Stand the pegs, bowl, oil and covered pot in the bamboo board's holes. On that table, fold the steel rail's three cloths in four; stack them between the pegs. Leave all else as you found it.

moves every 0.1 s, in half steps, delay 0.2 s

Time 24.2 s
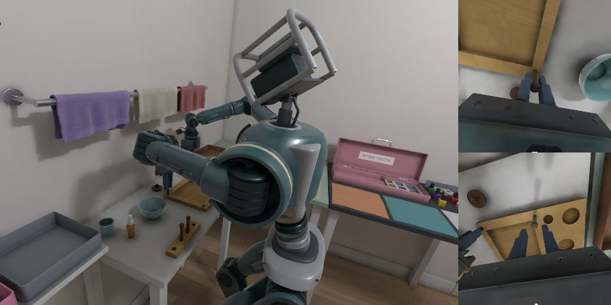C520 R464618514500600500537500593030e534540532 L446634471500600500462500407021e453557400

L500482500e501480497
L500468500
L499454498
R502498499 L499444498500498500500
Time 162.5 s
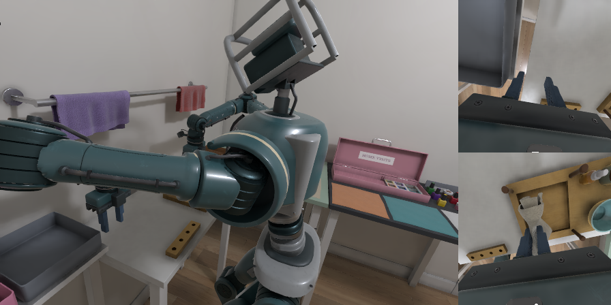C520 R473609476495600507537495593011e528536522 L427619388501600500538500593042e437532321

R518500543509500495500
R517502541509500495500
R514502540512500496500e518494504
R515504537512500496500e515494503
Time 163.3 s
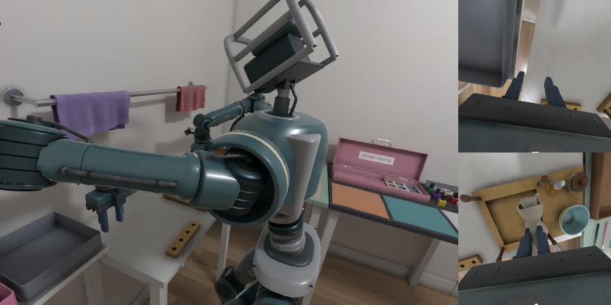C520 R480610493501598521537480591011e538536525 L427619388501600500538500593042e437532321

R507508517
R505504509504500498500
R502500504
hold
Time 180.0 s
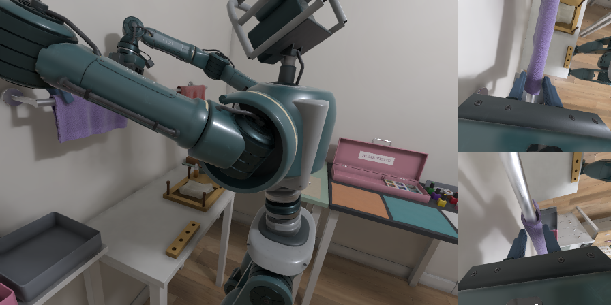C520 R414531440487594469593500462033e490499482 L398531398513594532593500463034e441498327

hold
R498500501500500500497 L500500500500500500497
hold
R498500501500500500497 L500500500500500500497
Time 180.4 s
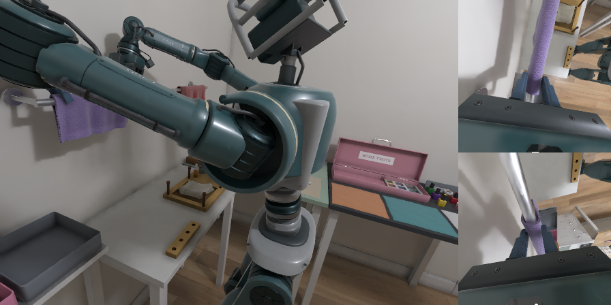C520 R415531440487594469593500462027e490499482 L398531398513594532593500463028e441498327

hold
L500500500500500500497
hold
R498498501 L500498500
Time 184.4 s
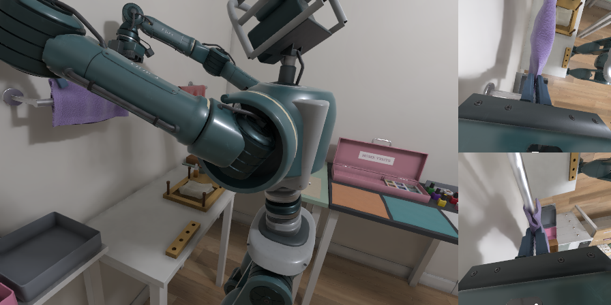C520 R414522440487594469592500462006e490496477 L398522398513594532593500463006e442495330

hold
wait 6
R502488499501500502505 L500488500501502502500
R504476498503500505500 L502474499501502506500
R508462498503500510500e517472502 L507460496503500510500
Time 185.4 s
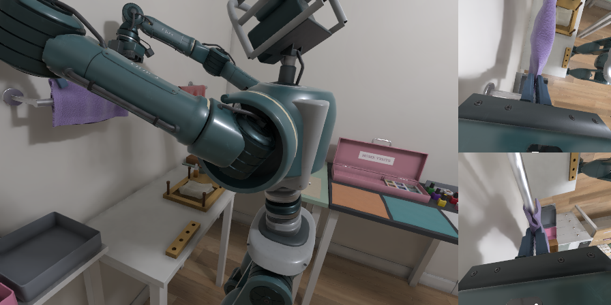C520 R414522440487594469592500462006e490496477 L398522398513594532593500463006e442495330

R514452497504500512500e522468507 L512452493505500513500
R520452494505500513500e523470513 L514452493505500513500
R520456491505498513500e524474515 L519456492505500513500
R525462491504498512500 L525462491504500512500
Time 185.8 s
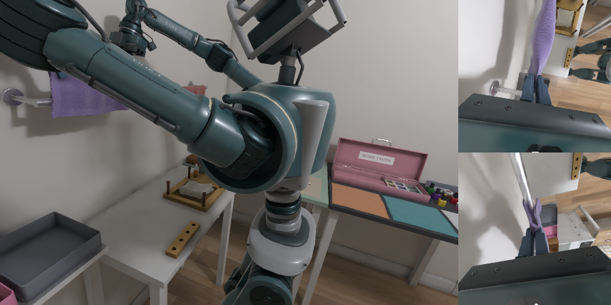C520 R416515440482594471592506462006e493491478 L399515397507594534593507463006e444492328

R533466489504500512500 L532466488504500512500
R543468487506500511500 L543468484506500511500
R552470484505500509500 L551470482506502511500
R559472483503500510500 L557474479505502509500
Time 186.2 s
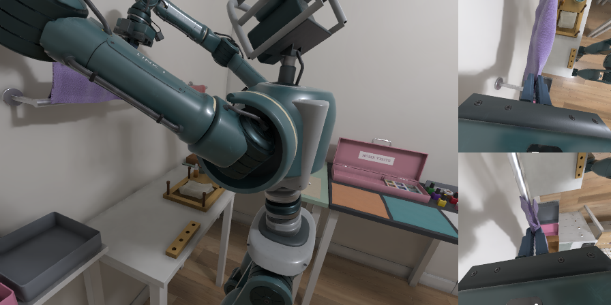C520 R421506438473593474592516463006e498486482 L404506395499593537591516463006e447489323

R560478484503500510500 L558478481503500510500e528492454
R555486489505500509500 L555486484503500510500
R549496490505500509500 L548500488504500507500
R545520495 L543524491503500505500
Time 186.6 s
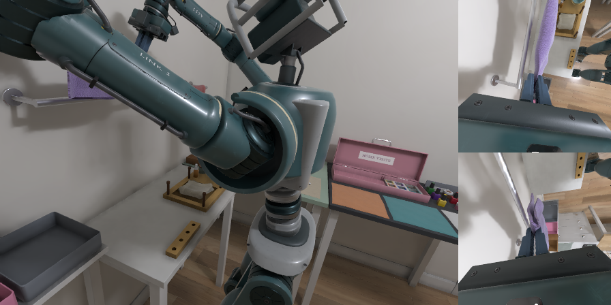C520 R433501434466591476590524463006e506481488 L416501391492591540590524463006e452488312

R542544498502500504500 L541550496
R539568505 L539570505501500502500
R534582509502500504500e528524544 L531584508501500502500
R524588512e521528541 L520588512501500502500e503528476
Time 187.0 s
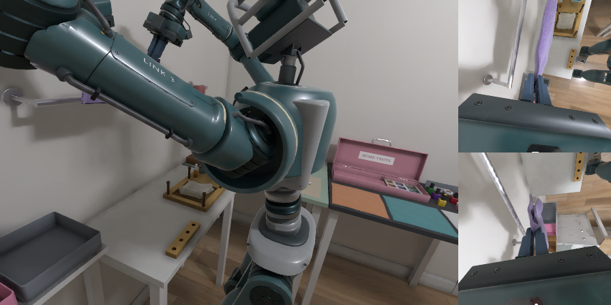C520 R443504433462590479589529464006e513481495 L425505389488590542589529464006e455491304

R515588515e514530535 L513586516501500502500
R506588520e508534532 L506588520
R502592521e505538531 L500592522
R499596523e504540529 L496594522
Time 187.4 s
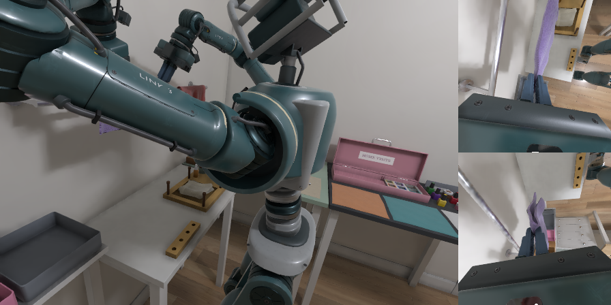C520 R448522435461590479588531464006e517487503 L431523392486589542588531464006e456497299

R497598524e502542529 L497596524
R495598525e500544525 L497600524
R494598523e498542522 L492598524
R492598524e499540519 L490596523
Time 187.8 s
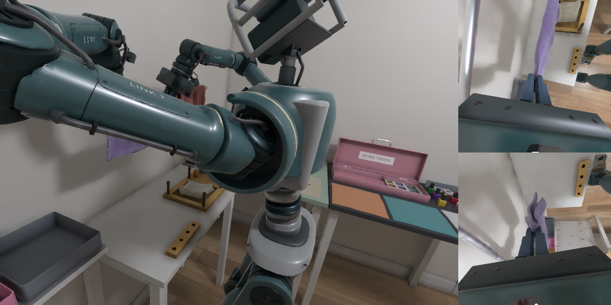C520 R448542440461590479588530464006e518495509 L431543396486590542588531464006e452502300

R489594522 L490594523
R488590520 L489590522
R485586519 L485584519
R482584521499500503500 L481582519
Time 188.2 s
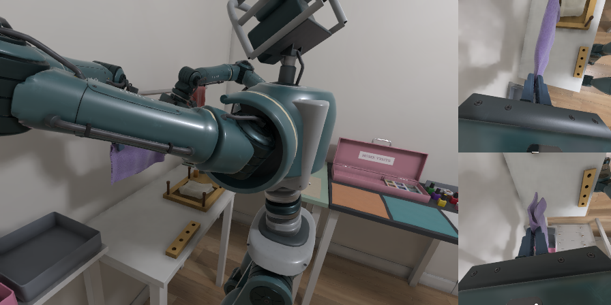C520 R447563445461590479588530464006e517504513 L429564401486590542588531464006e447507304

R475582522 L475582522
R471580522e484538499 L471580522502500499500e478526534
R468578521500500500500e478536493 L469578523
R468574521e481534494 L468574521
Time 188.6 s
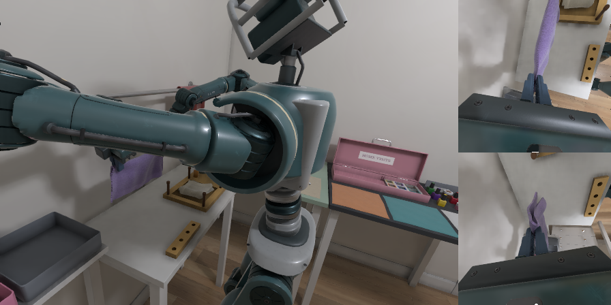C520 R443581449460589479588531464006e514514515 L425582406486590542588531464006e442513310

R470570520 L469570519
R471564518 L470564516
R473560514 L473558514
R474554511 L475552513
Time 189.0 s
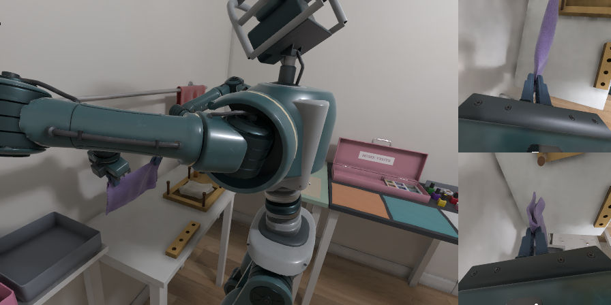C520 R437597453461590479588530465006e510521513 L419598410487590542588530464006e438520318

R476550510 L478550509
R488544504 L491544505
R504538500 L505538497
R521534493 L522532491
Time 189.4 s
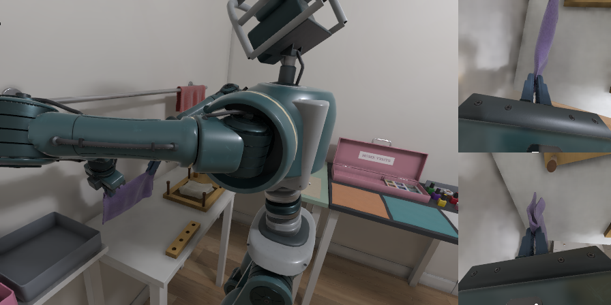C520 R431609456461590479588530465006e506529511 L414609413487589543588531463006e435526324

R534532487 L534530487
R537530485 L537530485e503508492
R535528486 L535530486501498502500
R534530487501502502500e506516503 L534530487
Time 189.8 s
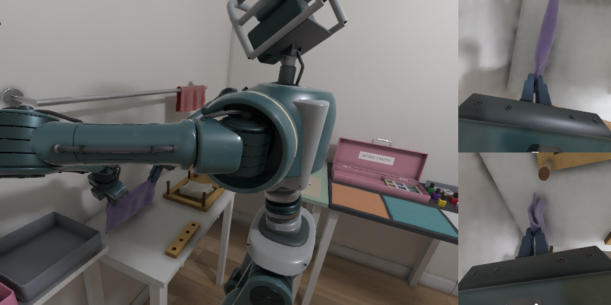C520 R435617455461589479588531465006e507533511 L417617411486590542588531463006e435530323

R534530487 L534530487501500502500
R534532487501500502500 L531530486501500502500
R534530487 L531530486501500502500
R534530487500500504500 L534530487501500502500
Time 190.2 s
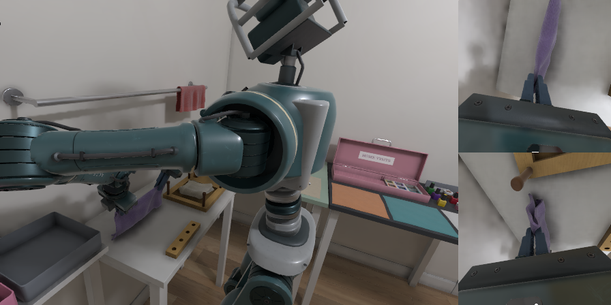C520 R442623452460589480588532464006e508537512 L425623408485589543588532464006e436534321

R532528488 L532528488
R532526488501500502500 L532526488502500504500
R529526487501500502500 L529526487
R527526488502500504500 L529526487
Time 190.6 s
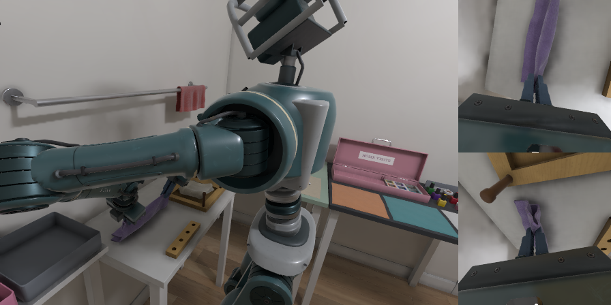C520 R449629449458588480587533464006e511543513 L432629405484589543587533464006e438540318

R528526490 L526524489501500502500
R528524490501500502500 L526524489
R527522490501500502500e508520498 L526524489502500504500e508522494
R524520490502500504500 L526522489e510522493
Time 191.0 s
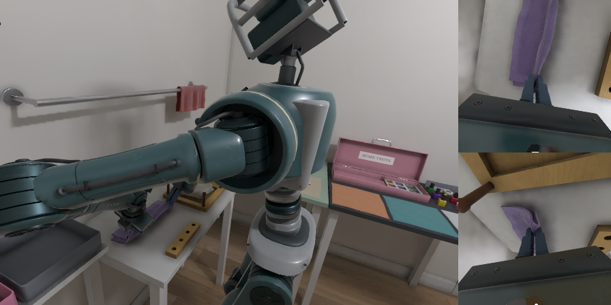C520 R456635446457588481587535465006e514549513 L438635403483588544587535464006e440546315

R524520490 L524522490499500503500e510522493
R520516491 L520518491499498503505e509520495
R515512494 L516512496
R507508496501500502500
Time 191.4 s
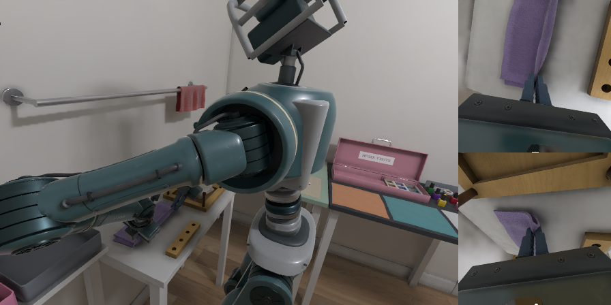C520 R461639444455587481586537465006e516554512 L443640400481587545586537464006e442551314

hold
R500500500
hold
hold
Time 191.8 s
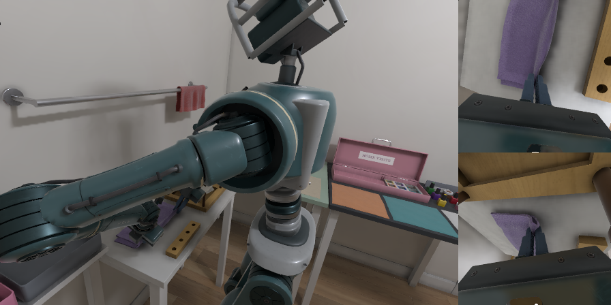C520 R463641443454587482586538465006e517556512 L445641400480587544586538465006e443552313

hold
R500498500499500498539 L502500499502500499539
R502498499
R504498498 L504498495499500498500
R508496498499500498500 L507496496
R512494496498500496500 L511494494498500496500
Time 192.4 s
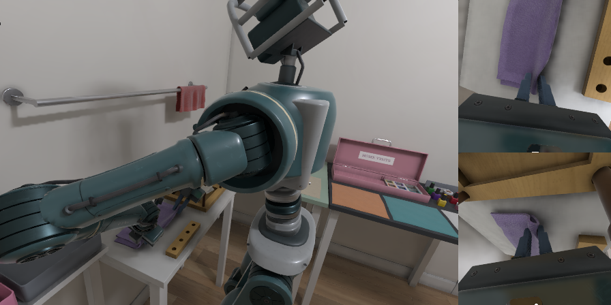C520 R463641443455587481586537465019e517555512 L446641400480587545586537465021e443552313

R513492495497500495500 L515492494499500494500
R515490494496500493500 L515488494498502492500
R517484493497500490500 L515484494497502490500
R514468493495500487500 L512468496495500487500
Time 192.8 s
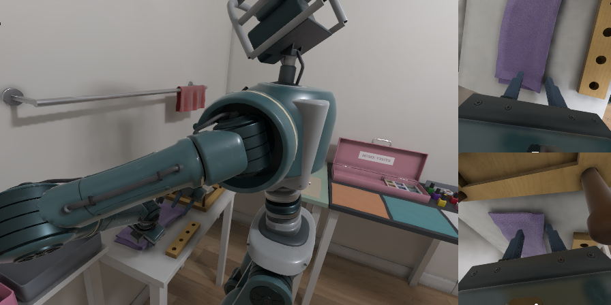C520 R465640442457588480587534465045e517555513 L448640399483588544587535465045e443551312

R511450492494500485500 L509452500493500483500
R510442493493500483500e486446507 L506442503492500484500
R509444491495496482500e481444503 L506444503492498484500
R504454491502488487500e476448497 L503456501491488487500
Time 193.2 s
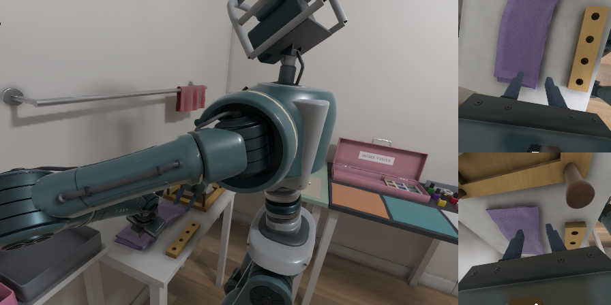C520 R468633441465591477589526463045e516549514 L450633398491591541590525464045e441545312

R503466494510478493500 L496470500488478490500e490474515
R503476494513472495500 L488478499485474492500
R503478494515470494500 L483480502485472492500
R502478495516472496500 L480482504487472493500
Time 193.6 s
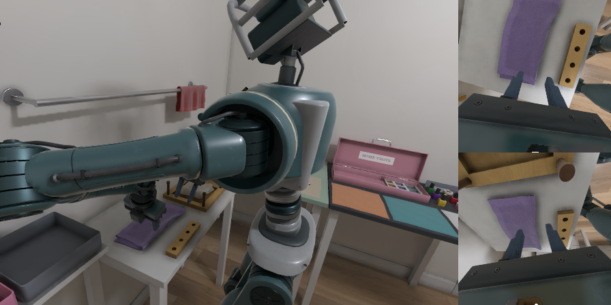C520 R469623439475594476594518471045e512538514 L450624398497594534594514470045e439537314

R502478495516472496500 L475482504487472493500
R501482493513472495500 L473484505486472494500
R499482494513472495500 L472486506486472494500
R498484492514472497500 L472488506486472494500
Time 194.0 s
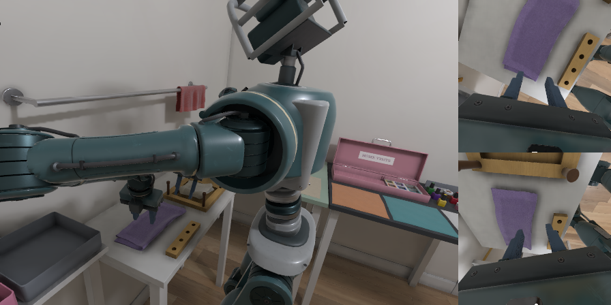C520 R470618438483597482598517493045e505531510 L446620399496597524599507489045e437534319

R500484491516472496500 L472490506486472494500
R497486490515472494500 L472492506487472493500
R497488490513472495500 L473492505487472493500e493488533
R497490490514472497500 L477494503486472494500
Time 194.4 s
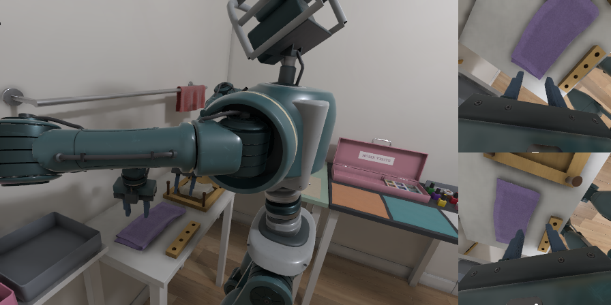C520 R470615436489599490598513515045e500526505 L440617400496599512600503509045e435532325

R497492490516472496500e471480463 L480496504487472493500
R495492487515472494500e471480461 L481500503492472493500
R494494485513472495500e473486462 L483500502496470493500
R492496484512472498500 L486500503499470494500
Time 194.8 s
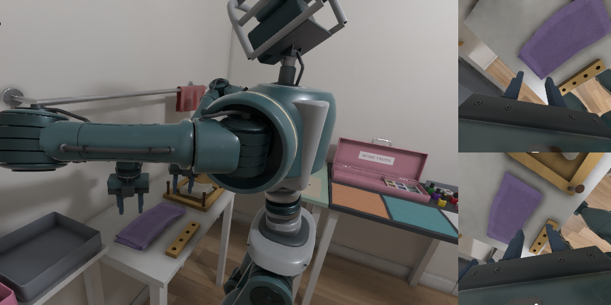C520 R469613434493600498593507536045e494522498 L435616401499600502596500529045e434531331

R493500483512472498500 L488502504500470496500
R487500475511472499500 L487500505500468496500
R483500468509470500500 L487500505501468493500
R477502460508470503500 L486500503501470493500
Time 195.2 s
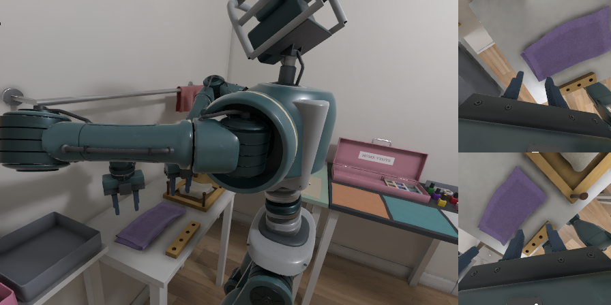C520 R468612431495600507584500555045e489520490 L432616402503600500587497549045e434531332

R473504453508472503500 L488500502500470496500
R468504444507472501500 L488500502500468496500
R463504438507472501500 L488500502501468493500
R460506433507472501500 L489500501501468493500
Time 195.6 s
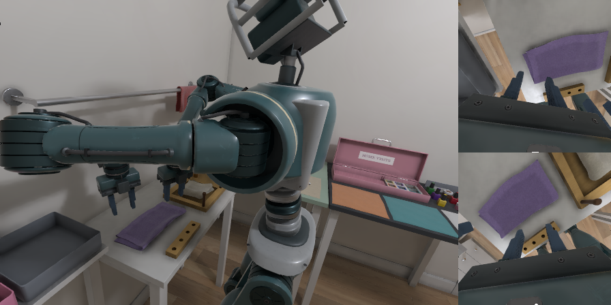C520 R463612423492599512570497571045e483521480 L429616402507600502573494568045e434533332

R458508429507472501500 L489500501500470496500
R456510426506470503500 L490500503500470496500
R456510426506472503500 L490500503499470494500
R462510436505476502500 L494500501500474496500
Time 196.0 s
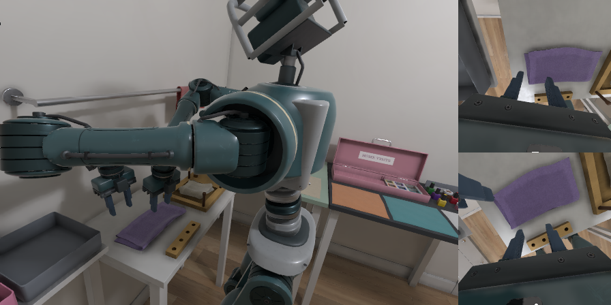C520 R455613409490598516554492584045e478524465 L427616403511599504555491583045e434534332

R471506454503484501500e498532458 L496500500501482497500e501504497
R485504476501492502500e500528487
Le499498503
L500500500500500500500
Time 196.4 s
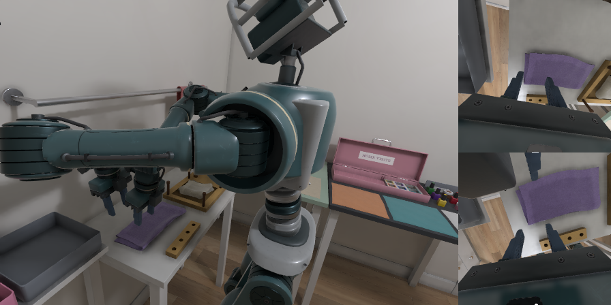C520 R447615396486597518539489592045e476529451 L425616403513599506539490592045e434535331

hold
L502502499
hold
R500504500e500506500 L500504500e499502503
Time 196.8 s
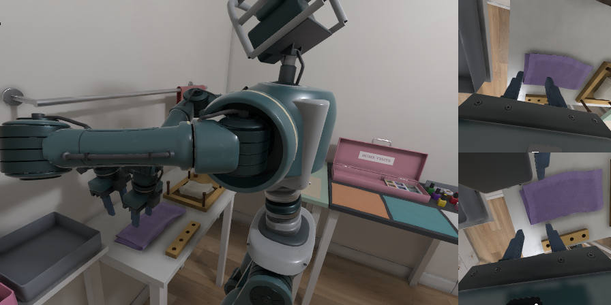C520 R446615395485597517538490592045e476531450 L425616403513599506538489592045e434534331

R500516500e500518500 L500516500e499514503
R500534500e500534500 L500534500e500532500
R500548500e499546498 L500548500e499544503
R500554500e501552497 L500554500e499550503
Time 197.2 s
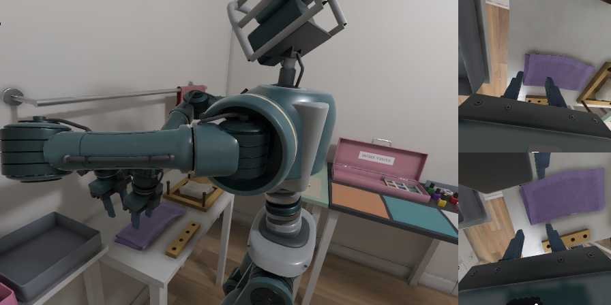C520 R446618395485597517538490592045e476532450 L425618403513599506538490592045e434535332

R500552500e499548498 L500550500e501550502
R500540500e500540500 L500540500e500542500
R500536500e500538500 L500536500e500538500
R501530502e501532502 L500530500e498532501
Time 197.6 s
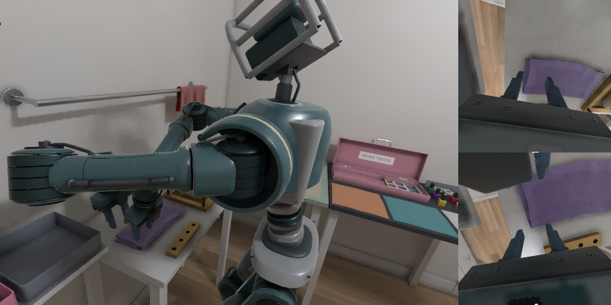C520 R446629395485597517538490592045e476542450 L425629403513599506538489592045e434545332

R500518500e499522503 L500518500e500524500
R500504500
hold
hold
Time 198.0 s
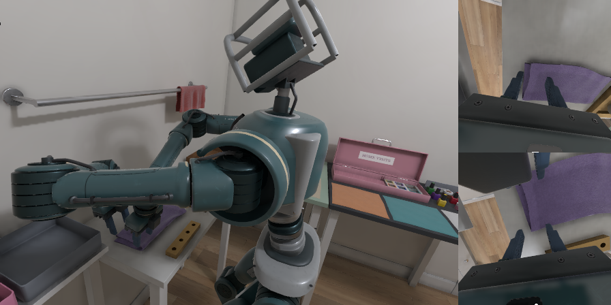C520 R446634395485597517538490592045e476549451 L425634403513599506538489592045e434552332

hold
R498508501 L499510498499500498504
R499516503500498500500e501524506 L501518497
R497526504e502538508 L503526496
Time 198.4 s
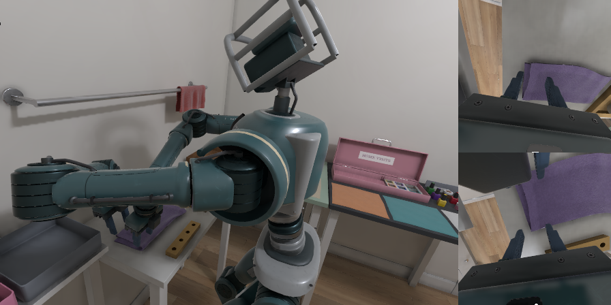C520 R446634395485597517538490592045e476549451 L425634403513599506538489592045e434552331

R496530505e503536505 L501530497500498500500
R496528505 L501528497
R499524503 L501524497
R500520500 L500520500
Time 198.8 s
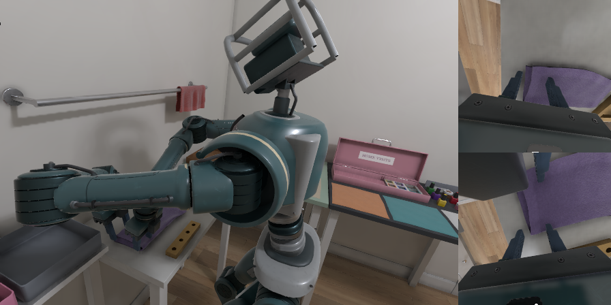C520 R446639396485597517537490592045e477555452 L425639402514599506537490592049e434555332

R500516500e503520501 L500518500
R500514500e503524501 L500514500
R500510500e503524501 L500512500
R500506500
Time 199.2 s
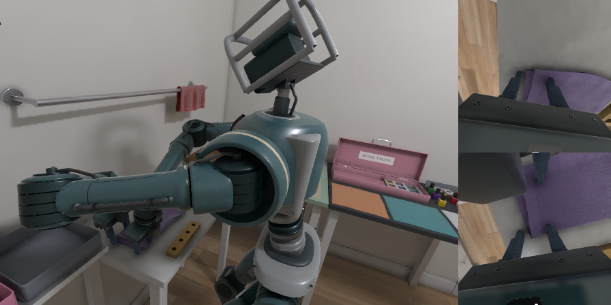C520 R446643396485597517537489592045e477558451 L426644402514599506537490592049e434557333

L500504500
R500506500
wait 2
R499506503502500499495 L501504502499500498495
R500506504 L500504504
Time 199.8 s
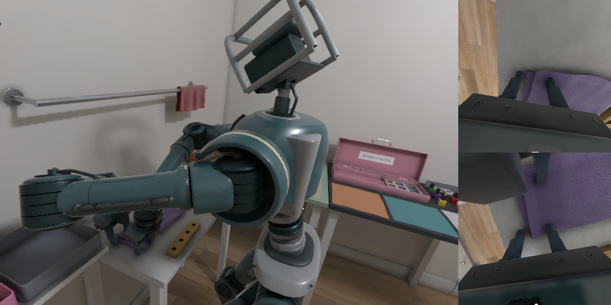C520 R446644396484597517537490592044e477561452 L426644402513599506537490592049e434558333

R502506508502500499495 L501504506500500500495
R504506512 L502504508
R504504512502500499495 L503504505500500500495
R504504512 L504504507
